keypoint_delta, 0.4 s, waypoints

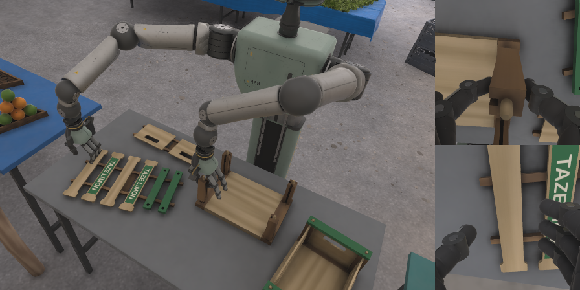R -480 929 884, 0 100 0, 97 0 -25, 64, tips 0 -42 145, 23 40 147, 0 40 147, -23 40 147. L 2 889 728, 0 100 0, -87 0 50, 22, tips 0 21 144, 23 -78 145, 0 -19 145, -23 -78 145. Base. Camera 1827, 4 69 72, 100 -6 0

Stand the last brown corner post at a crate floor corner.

R500500500496500501504500499t500500500i500500500m500500500r500500500 L500510500512500493487500508t500474487i500500500m500537480r500500500 B500500500
